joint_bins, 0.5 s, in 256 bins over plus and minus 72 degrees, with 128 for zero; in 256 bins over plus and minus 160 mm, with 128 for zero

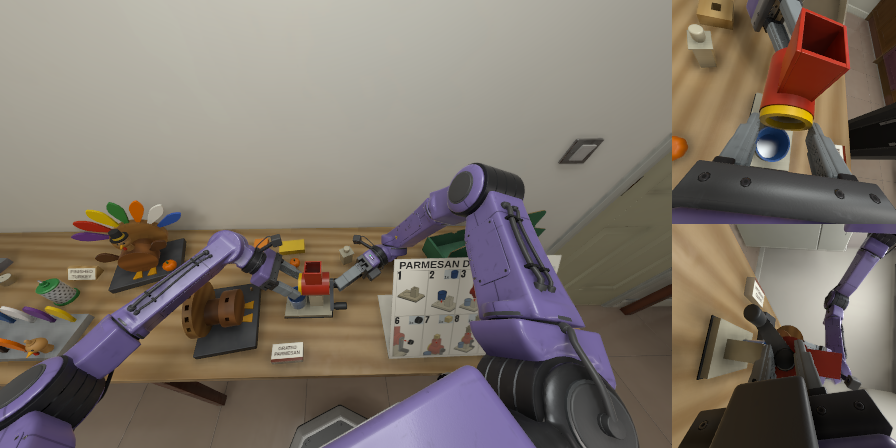R joints 111 30 6 91 74 -96 128, 426 -170 972, -21 96 -17, -28 11 95, 27. L joints 67 23 102 79 -43 -84 142, 474 -52 972, -35 -63 -70, -92 36 14, 59. Torso joints 828. Base. Camera 126 -31 1547, 65 -27 -71, -38 -92 0

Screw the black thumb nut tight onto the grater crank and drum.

114 133 138 117 134 110 161 1 115 146 135 161 85 168 103 133 129 128 128 128
